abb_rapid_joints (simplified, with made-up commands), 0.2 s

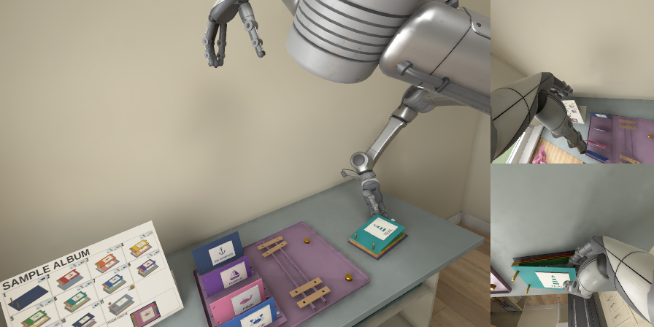R joints 50 73 -99 90 -44 55 -108, 403 -276 60, -34 92 -22, -17 -29 -94, 25, tips 15 30 134, 25 71 136, 7 71 135, -11 72 131. L joints 113 43 -58 79 80 -101 59, 691 73 706, 0 0 -100, -100 0 0, 104, tips 9 10 133, 25 -112 135, 6 -113 135, -11 -113 131. Torso joints 807. Base. Camera 379 609 690, 51 -77 -38, -86 -48 -18
T_ROB_R: MoveAbsJ [49.9,73.2,-98.8,89.7,-44.4,55.3,-108.3], v10, fine, tool0;
T_ROB_R: g_MoveTo 25.3;
T_ROB_R: Set_thumb [15.1,29.7,134.0];
T_ROB_R: Set_index [24.9,70.9,135.6];
T_ROB_R: Set_middle [6.9,71.5,135.1];
T_ROB_R: Set_ring [-11.5,72.0,131.2];
T_ROB_L: MoveAbsJ [113.3,42.9,-58.2,78.7,80.2,-101.1,58.8], v10, fine, tool0;
T_ROB_L: g_MoveTo 103.7;
T_ROB_L: Set_thumb [8.8,9.9,133.1];
T_ROB_L: Set_index [24.9,-112.4,134.9];
T_ROB_L: Set_middle [6.5,-112.6,135.3];
T_ROB_L: Set_ring [-11.3,-113.2,131.3];
Set_torso [806.9];
Set_base [0.0,0.0,0.0];

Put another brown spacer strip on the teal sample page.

T_ROB_R: MoveAbsJ [55.6,72.3,-103.1,91.8,-50.5,54.2,-99.3], v150, fine, tool0;
T_ROB_R: g_MoveTo 24.9;
T_ROB_R: Set_thumb [14.8,29.8,133.9];
T_ROB_R: Set_index [25.0,71.1,135.2];
T_ROB_R: Set_middle [6.8,71.3,135.0];
T_ROB_R: Set_ring [-11.5,72.2,131.3];
T_ROB_L: MoveAbsJ [112.9,43.1,-58.2,79.3,80.1,-100.9,59.1], v20, fine, tool0;
Set_torso [810.2];
